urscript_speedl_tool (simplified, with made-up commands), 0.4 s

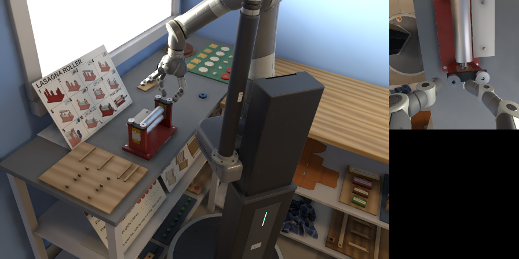R -39 824 1280, -9 99 -8, -82 -3 57, 33, tips 0 -29 175, 30 122 159, 0 28 178, -30 125 157. Base. Camera 1870, 5 62 79, 100 -8 0

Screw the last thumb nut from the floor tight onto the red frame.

speedl(in_tool([-0.001, 0.001, 0.036, 0.11, -0.23, -0.08]), a=5)
rq_move(199)
set_thumb([0.000, 0.000, 0.000])
set_index([0.000, 0.000, 0.000])
set_middle([0.000, 0.000, 0.000])
set_ring([0.000, 0.000, 0.000])
set_base([0.000, 0.000, 0.000])
